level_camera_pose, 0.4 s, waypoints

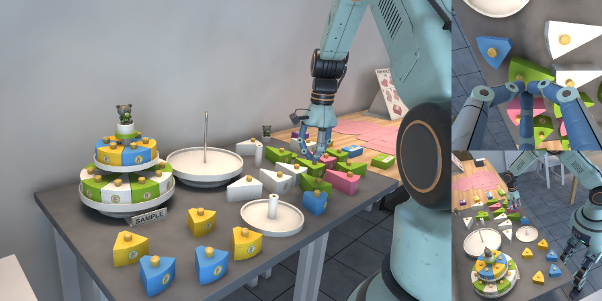R 263 329 894, 0 100 -1, 0 1 100, 4, tips 0 -11 146, 8 4 145, -8 5 145. Base. Camera 455, 2 34 94, 100 -5 0
R566582473500600499500501600004t500500500i500500500m500500500 B500500500

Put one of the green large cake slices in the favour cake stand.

R569588473500600499504501600030t500488501i512507502m488507501
